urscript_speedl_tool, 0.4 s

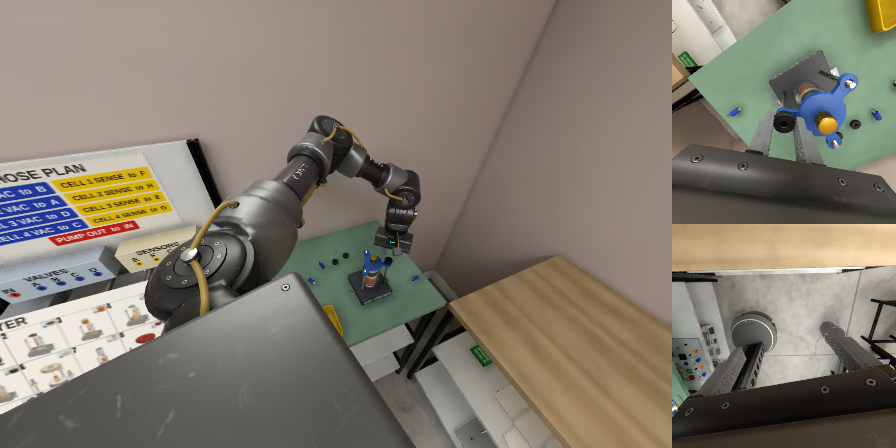R 571 315 -270, 0 100 0, 56 0 -83, 110. L 183 603 510, 0 100 0, -93 0 36, 27. Head 56 41. Camera 1635, 0 65 76, 100 0 0

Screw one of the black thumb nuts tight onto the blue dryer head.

speedl(in_tool([0.000, 0.000, 0.000, 0.00, 0.00, 0.00]), a=5) # right
rq_move(0) # right
speedl(in_tool([0.000, 0.001, 0.001, 0.00, 0.00, 2.16]), a=5) # left
rq_move(255) # left
set_head([0.00, 0.00])
